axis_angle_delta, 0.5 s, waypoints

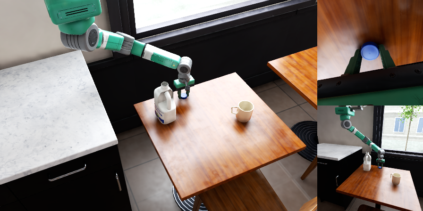R 497 22 762, 0 0 -100, -100 3 0, 41. Base. Camera -102 -1068 1969, 26 64 -72, 92 -40 -3

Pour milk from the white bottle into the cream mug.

position: -0.1 0.0 1.2; gripper: 6.9
base: 0.0 0.0 0.0
